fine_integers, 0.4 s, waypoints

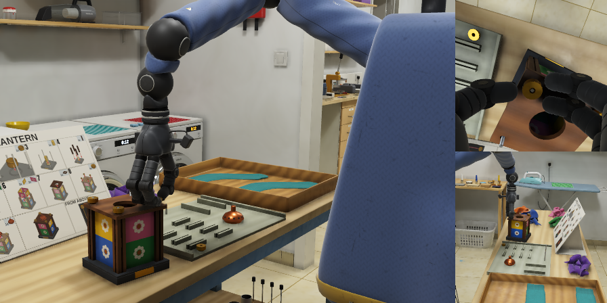R 597 93 157, -1 0 -100, -24 97 0, 29, tips 0 -27 158, 15 24 160, -15 25 160. Camera -242 975 506, 58 -79 -19, -80 -59 2
59651,9254,15690,3738,-31140,-23,2888,0,-2688,15805,1517,2435,15969,-1517,2466,15959

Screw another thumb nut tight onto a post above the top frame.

59761,9260,15747,15559,-27217,-125,2919,0,-2741,15814,1517,2447,15960,-1517,2518,15951
